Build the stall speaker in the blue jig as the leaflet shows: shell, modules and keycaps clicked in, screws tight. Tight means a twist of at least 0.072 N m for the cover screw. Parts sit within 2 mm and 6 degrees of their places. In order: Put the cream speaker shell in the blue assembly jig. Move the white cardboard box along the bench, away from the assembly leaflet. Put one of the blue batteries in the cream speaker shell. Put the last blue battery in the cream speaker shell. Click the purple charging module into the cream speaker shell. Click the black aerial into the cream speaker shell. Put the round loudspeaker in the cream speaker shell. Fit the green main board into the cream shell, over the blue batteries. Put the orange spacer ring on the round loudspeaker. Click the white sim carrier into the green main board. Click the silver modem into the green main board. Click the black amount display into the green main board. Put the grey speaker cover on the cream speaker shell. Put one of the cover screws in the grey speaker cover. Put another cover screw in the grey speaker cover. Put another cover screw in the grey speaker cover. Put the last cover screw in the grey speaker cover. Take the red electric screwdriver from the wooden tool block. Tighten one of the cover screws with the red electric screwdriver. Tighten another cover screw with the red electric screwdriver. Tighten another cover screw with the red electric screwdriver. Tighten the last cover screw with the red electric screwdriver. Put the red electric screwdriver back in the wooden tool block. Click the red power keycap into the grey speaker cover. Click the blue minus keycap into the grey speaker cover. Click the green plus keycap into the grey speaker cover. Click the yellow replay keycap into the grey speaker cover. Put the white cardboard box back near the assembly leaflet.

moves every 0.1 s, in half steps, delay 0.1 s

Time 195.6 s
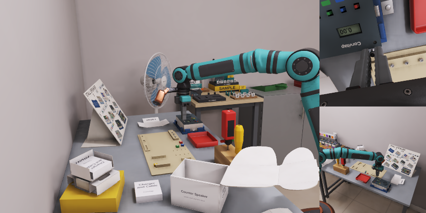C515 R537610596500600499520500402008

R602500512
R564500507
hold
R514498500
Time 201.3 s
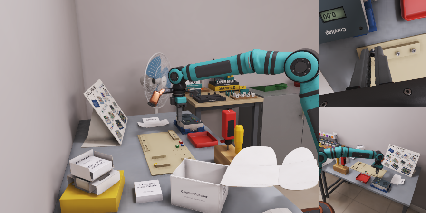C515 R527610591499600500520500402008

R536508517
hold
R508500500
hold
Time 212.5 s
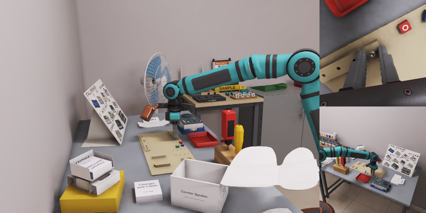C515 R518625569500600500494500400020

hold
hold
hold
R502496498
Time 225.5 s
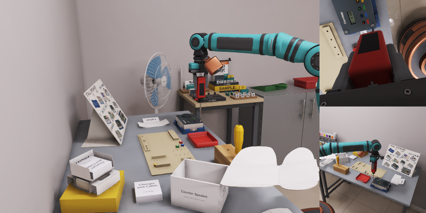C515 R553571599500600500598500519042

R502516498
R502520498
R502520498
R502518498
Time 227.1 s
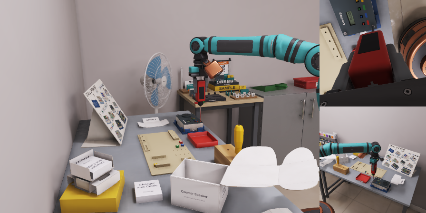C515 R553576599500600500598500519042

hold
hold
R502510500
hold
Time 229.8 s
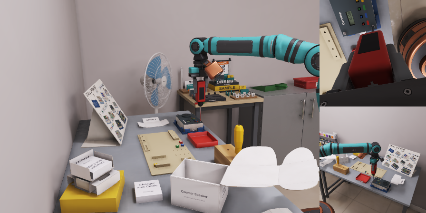C515 R553576599500600500598500521042

R502496498502486500500
R502494498
R502492498500492502500
hold
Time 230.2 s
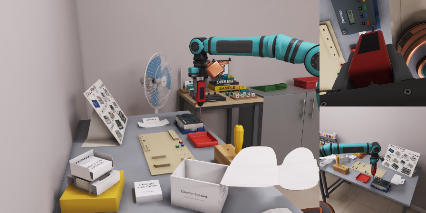C515 R553576599500600500596500527042

hold
R502492498
hold
hold
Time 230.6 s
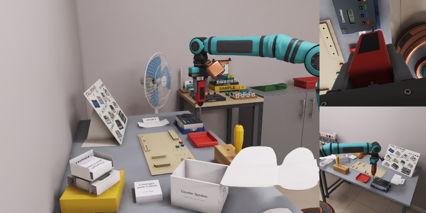C515 R553576599500600500596500528042

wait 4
R504494498
hold
hold
R502474502
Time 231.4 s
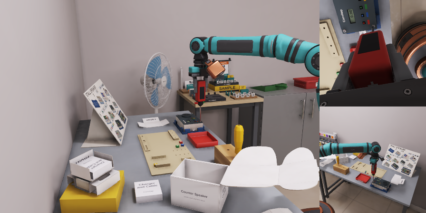C515 R553576599499600500596501528042

R500458512
R493452544502504500500
R486462580500506500500
R480480616500508500500
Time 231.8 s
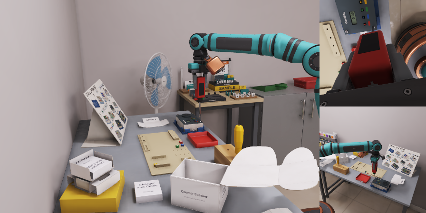C515 R552570604499600500596501526042

R477496636500510500500
R475504635502510500500
R479506626502510500500
R482504604
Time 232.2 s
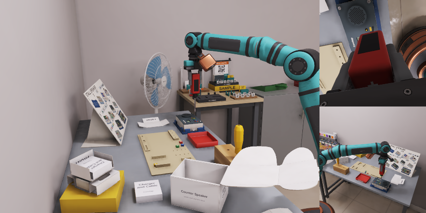C515 R548570625500600500598500521042

R488502578
R493500548500504500500
hold
hold
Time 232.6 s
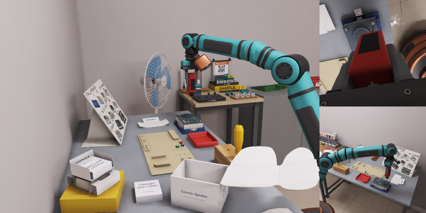C515 R546571635500600500598500519042

hold
hold
R504506500
R504514500502498500500
R504520498
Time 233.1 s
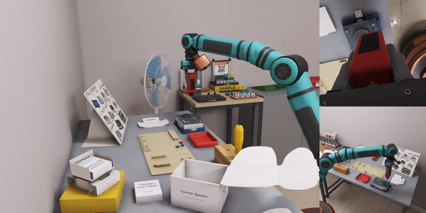C515 R546572636500600500598500519042

R502518498
R502516498500500500500
R502514498
R504510500
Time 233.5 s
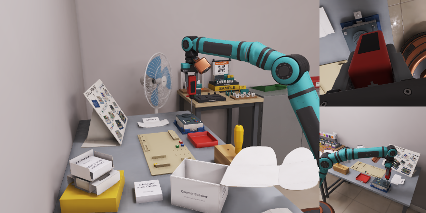C515 R546575636500600500598500520042

hold
R502510500
hold
hold
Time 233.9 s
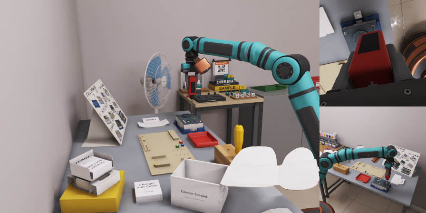C515 R546575635500600500598500519042

R502510500
hold
R502510500
hold
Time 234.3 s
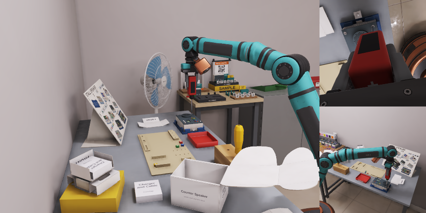C515 R546575636500600500598500519042

R502510500
hold
R502510500
hold
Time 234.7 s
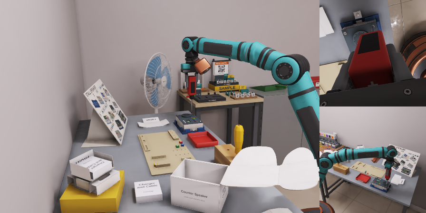C515 R546576636500600500598500519042

R502510500
hold
R502510500
hold
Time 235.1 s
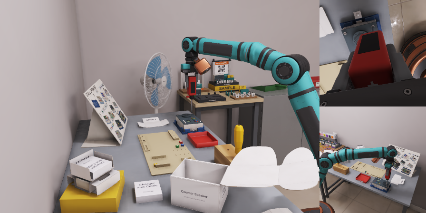C515 R546576636500600500598500519042

hold
R502510500
hold
hold
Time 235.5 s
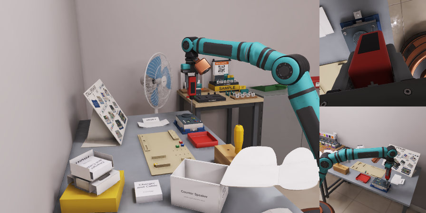C515 R546576636500600500598500519042

R502510498
hold
hold
hold
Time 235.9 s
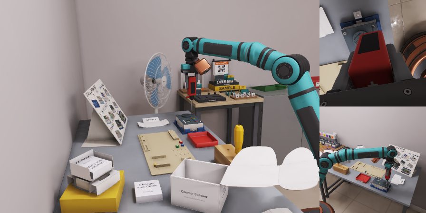C515 R546576636500600500598500519042

hold
hold
hold
hold
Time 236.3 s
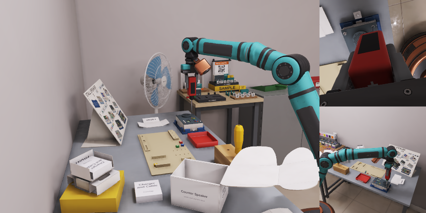C515 R546576635500600500598500520042

hold
hold
hold
hold
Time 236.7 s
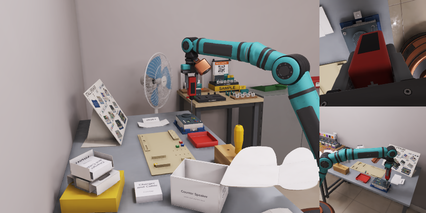C515 R546576635500600500598500521042

hold
R502502500
R502498500
R502496500500500500500
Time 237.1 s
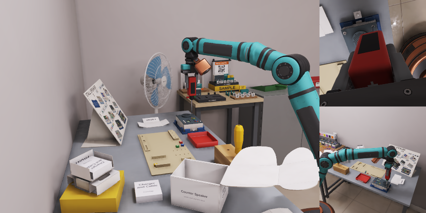C515 R546576636500600500598500521042

R504496500500496500500
R504496498500490500500
R504494498502486500500
R502492498502488500500
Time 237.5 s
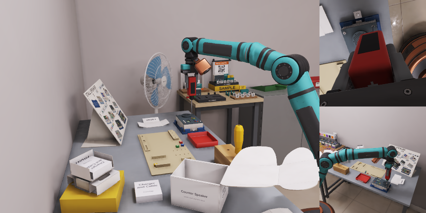C515 R546576636500600500597500522042

R502490498
hold
hold
hold
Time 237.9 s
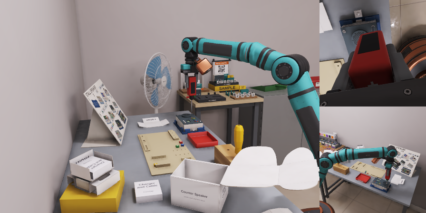C515 R546576636500600500596500527042

hold
hold
R500476498
R492460496
R466456491500504500500
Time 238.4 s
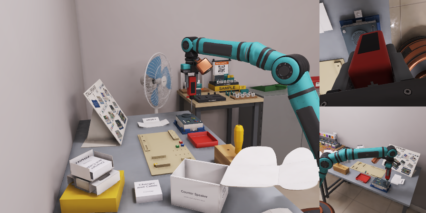C515 R546575636500600501596500528042

R438464487500508500500
R414482482500510500500
R406494478500512500500
R418502480500510502500
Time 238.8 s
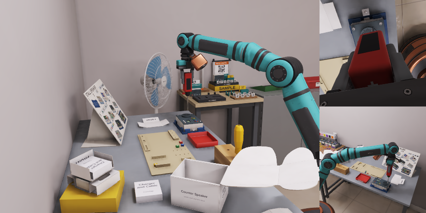C515 R538570634500600500597499524042

R436502485500508502500
R462500489
hold
hold
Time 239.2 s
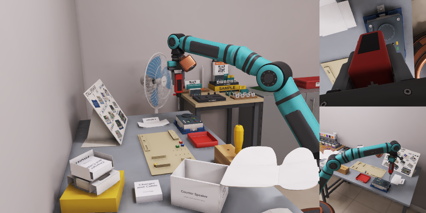C515 R526571632500600500598500520042

hold
hold
R502506498
R502514498
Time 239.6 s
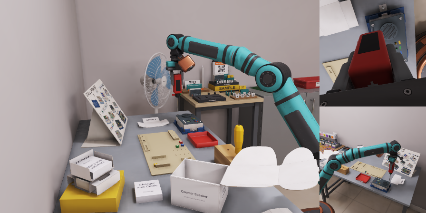C515 R525571631500600500598500519042

R502520498
R502520498
R502516498
R502514498
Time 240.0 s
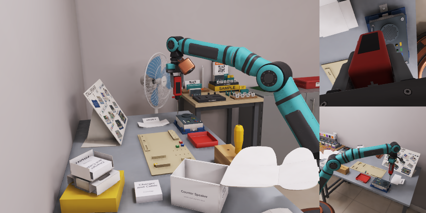C515 R525575631500600500598500519042

R502510500
hold
hold
R500510500
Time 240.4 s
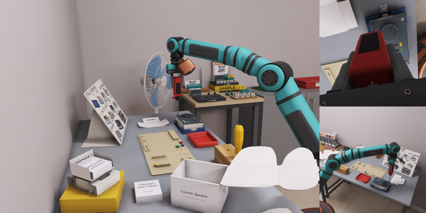C515 R525575631500600501598500520042

hold
hold
R502510500
R502510500
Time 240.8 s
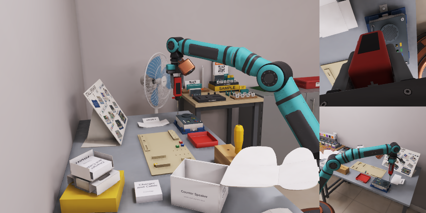C515 R525575631500600501598500520042

hold
R502510500
hold
R502510500
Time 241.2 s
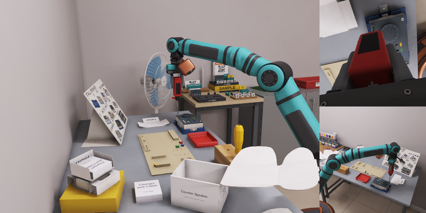C515 R525575631500600500598500520042

hold
R500510500
hold
R500510500
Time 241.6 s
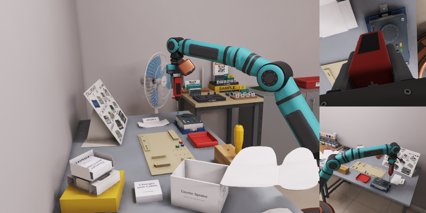C515 R525576631500600500598500520042

hold
R502512500
hold
hold
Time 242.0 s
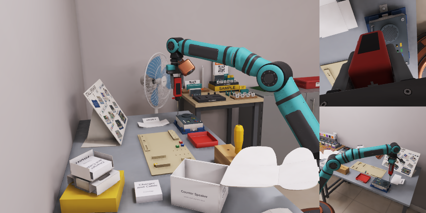C515 R525576631500600500598500520042

hold
hold
hold
hold
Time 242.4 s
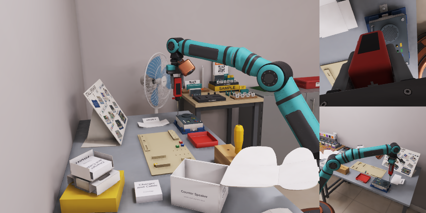C515 R525576631500600500598500520042

hold
hold
hold
hold
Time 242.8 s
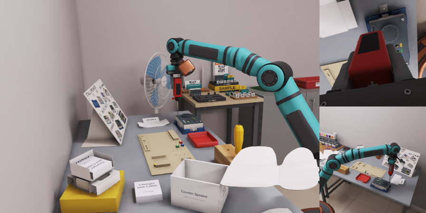C515 R525576631500600500598500520042

hold
hold
hold
hold
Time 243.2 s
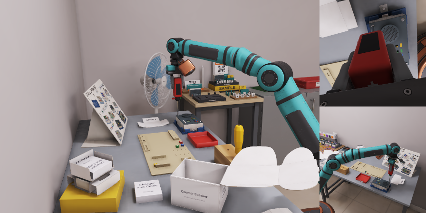C515 R525576631500600500598500521042

hold
hold
R502502498
R502498498
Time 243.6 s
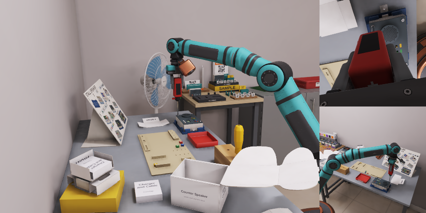C515 R525576631500600500598500521042

R502496498500502500500
R502496498500498500500
R502496498500492500500
R502494498500486502500
R502492498
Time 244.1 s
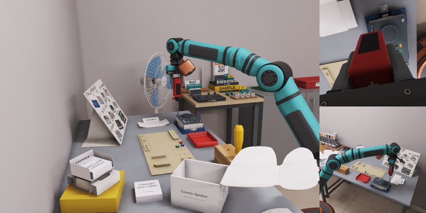C515 R525576631500600500597500523042

R502490498500492502500
hold
R502490498
hold
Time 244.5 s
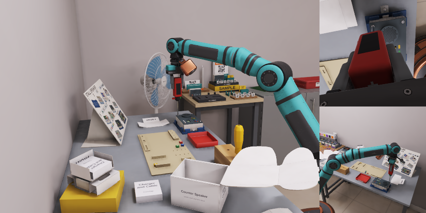C515 R525576631500600500596500527042

hold
hold
R504476492
R506460478
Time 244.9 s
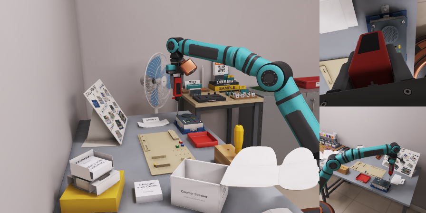C515 R525576631500600500596500527042

R515456444500504500500
R522464408500506500500
R529474377500508500500
R531478359500510500500
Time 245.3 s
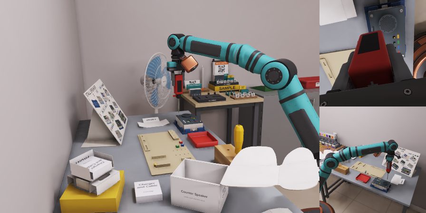C515 R527571622500600500597500525042

R531484359500510500500
R529488371500508500500
R524500398498506500500
R517512430498504500500
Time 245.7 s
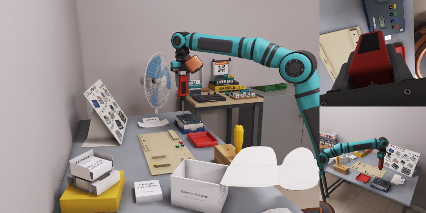C515 R531569601500600501598500521042

R511514462
hold
hold
R502496496
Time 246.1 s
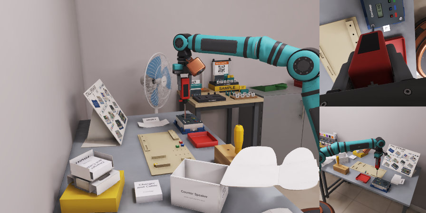C515 R533571595500600500598500519042

hold
hold
R502504498
R502514498
R502520498
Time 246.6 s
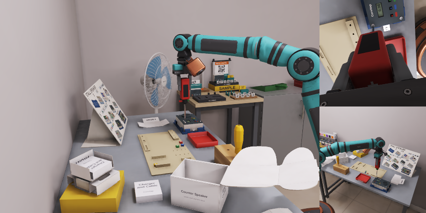C515 R533572595500600500598500519042

R502518498
R502516498
R504514498
hold
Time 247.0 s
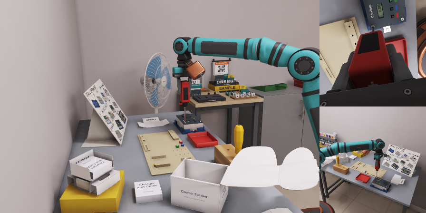C515 R533575595500600500598500519042

R502510498
hold
hold
hold
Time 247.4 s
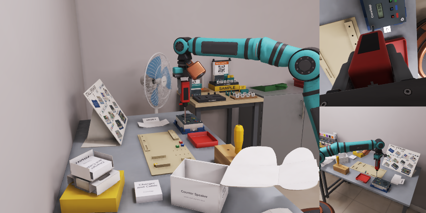C515 R533575595500600500598500519042

R500510498500500500500
hold
hold
R502510500
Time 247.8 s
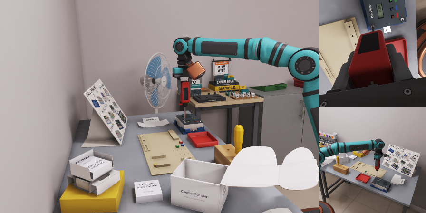C515 R533575594500600501598500519042

R502510500
hold
hold
hold
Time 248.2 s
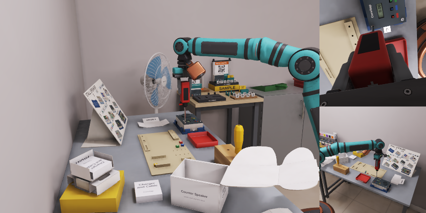C515 R533576595500600500598500519042

R502510498
hold
hold
hold
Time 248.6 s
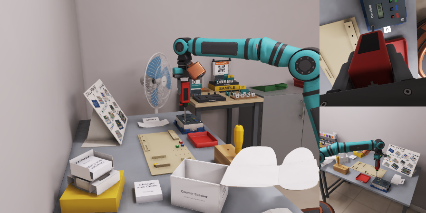C515 R533576594500600501598500519042

R500510500
hold
hold
R502510498
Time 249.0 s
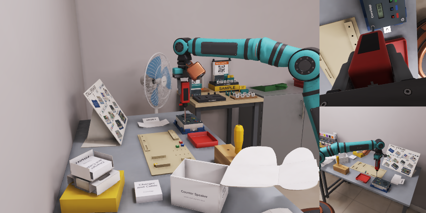C515 R533576595500600500598500519042

hold
hold
hold
hold
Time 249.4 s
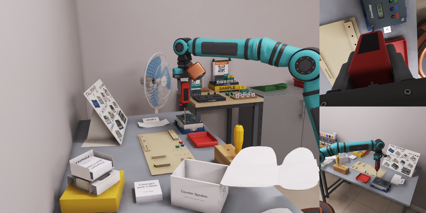C515 R533576594500600501598500519042

hold
hold
hold
hold
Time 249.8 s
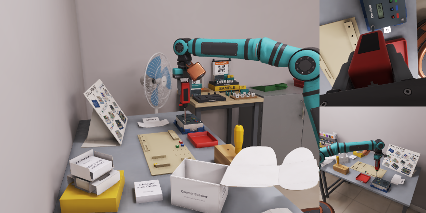C515 R533576594500600501598500520042

hold
hold
hold
hold
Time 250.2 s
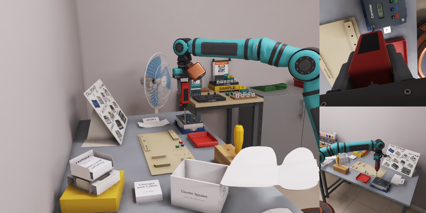C515 R533576594500600501598500521042

R502502500
R502498500
R502496498500500500500
R502496498500498500500
R502496498500492500500
